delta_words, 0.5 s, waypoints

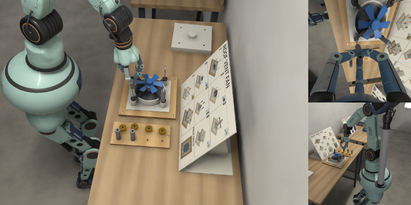R -71 900 875, 14 99 -7, 81 -16 -56, 11, tips 0 -12 146, 11 7 146, -14 8 146. Base. Camera 1071, 1 77 64, 100 -1 0

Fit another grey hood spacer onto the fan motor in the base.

R left 1 down 51 close 11t499512494i484494491m517491490 B500500500
